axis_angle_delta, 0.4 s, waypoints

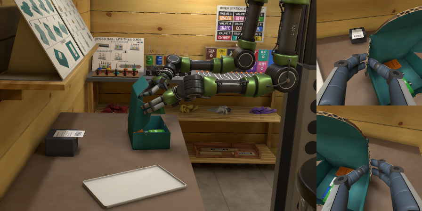R 618 -90 978, 81 28 -51, 38 -92 10, 0, tips 0 -7 143, 12 9 147, -12 9 145. L 596 150 979, 84 -19 -51, -28 -95 -10, 0, tips 0 5 144, 12 -10 147, -12 -13 145. Base. Camera 646 1706 1422, -6 -96 -27, -100 5 3

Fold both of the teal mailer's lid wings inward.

right position: -3.3 1.4 -3.0; rotation: 0.15 -0.03 -0.99 10.6; thumb: 0.0 0.4 -0.2; index: 0.0 -1.1 -0.4; middle: 0.0 -0.2 0.0
left position: -1.6 -2.8 -1.4; rotation: -0.11 0.03 0.99 16.3; thumb: 0.0 -0.2 -0.2; index: 0.0 1.4 -0.6; middle: 0.0 0.2 -0.1
base: 0.0 0.0 0.0
